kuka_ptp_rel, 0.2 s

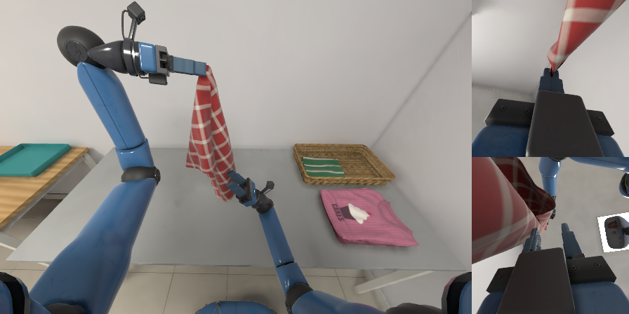R joints -13 8 90 141 -74 84, 480 15 1163, 1 62 78, -100 2 0, 42. L joints 11 69 107 85 -102 -167, 544 86 1502, 26 -94 -21, 90 31 -30, 3. Torso joints 668. Base. Head 0 42. Camera 114 0 1601, 74 0 -67, 0 -100 0

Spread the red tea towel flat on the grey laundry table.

R: PTP_REL {A1 -0.70, A2 0.75, A3 -0.60, A4 0.51, A5 0.28, A6 -0.36}
L: GRIP(0.0)
